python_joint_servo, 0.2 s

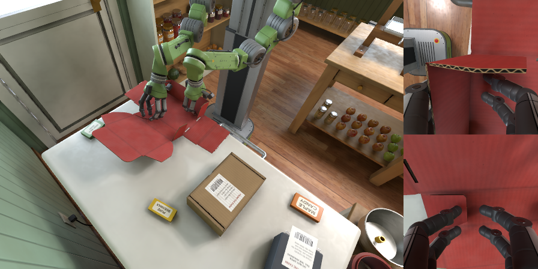R joints -18 4 48 55 22 -91 -45, 649 -36 934, 50 7 -86, -2 100 7, 25, tips 18 -21 147, 18 21 147, -18 21 146, -18 -24 147. L joints -18 -8 56 62 59 -145 -104, 475 66 908, -3 0 -100, 100 1 -3, 35, tips 18 25 146, 18 -26 147, -18 -26 147, -18 25 146. Torso joints 757. Base. Camera 1011 468 1623, -49 -32 -81, -61 79 5
right.servo_j([-0.311, 0.063, 0.832, 0.964, 0.389, -1.594, -0.794])
right.gripper.move(0.025)
right.move_thumb(0.018, -0.021, 0.147)
right.move_index(0.018, 0.021, 0.147)
right.move_middle(-0.018, 0.021, 0.146)
right.move_ring(-0.018, -0.024, 0.147)
left.servo_j([-0.312, -0.144, 0.977, 1.079, 1.023, -2.533, -1.807])
left.gripper.move(0.035)
left.move_thumb(0.018, 0.025, 0.146)
left.move_index(0.018, -0.026, 0.147)
left.move_middle(-0.018, -0.026, 0.147)
left.move_ring(-0.018, 0.025, 0.146)
torso.move(0.757)
base.move(0.000, 0.000, 0.000)

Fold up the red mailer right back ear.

right.servo_j([-0.303, 0.066, 0.829, 0.955, 0.409, -1.593, -0.797])
right.gripper.move(0.026)
right.move_thumb(0.019, -0.021, 0.146)
right.move_middle(-0.018, 0.020, 0.146)
right.move_ring(-0.018, -0.019, 0.146)
left.servo_j([-0.310, -0.125, 0.953, 1.053, 1.023, -2.526, -1.813])
left.gripper.move(0.039)
left.move_thumb(0.018, 0.029, 0.148)
left.move_index(0.018, -0.026, 0.146)
left.move_ring(-0.018, 0.037, 0.149)
torso.move(0.756)
